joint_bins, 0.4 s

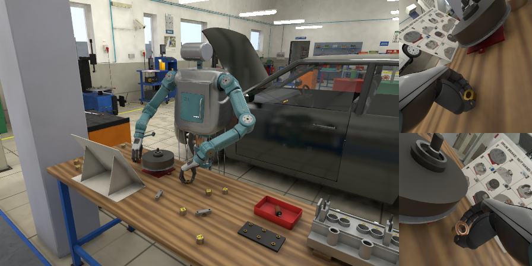R joints 28 30 -48 90 26 -51 20, 482 -154 47, 0 0 -100, 91 42 0, 33, tips 16 22 124, 24 71 125, 6 70 125. L joints 31 45 -56 80 71 -35 -31, 456 243 15, 0 0 -100, -67 74 0, 20, tips 15 -29 124, 25 -64 126, 6 -62 125. Torso joints 419. Base. Camera 1424 1064 715, -75 -58 -31, -61 79 1

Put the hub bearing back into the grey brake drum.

145 132 131 176 133 75 147 49 128 128 128 128 127 128 128 127 128 128 128 128 128 128 128 128 12 128 132 129 128 127 128 128 126 129 128 128 128 128
